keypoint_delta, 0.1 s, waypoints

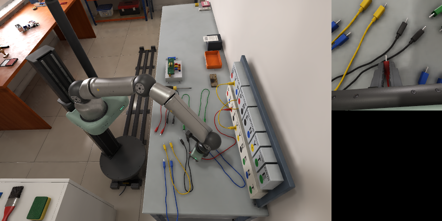R 50 889 403, -32 93 20, 52 0 85, 11. Base. Camera 1710, -8 79 61, 99 10 0

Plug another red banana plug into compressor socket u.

R490496481527500546529500514 B500500500
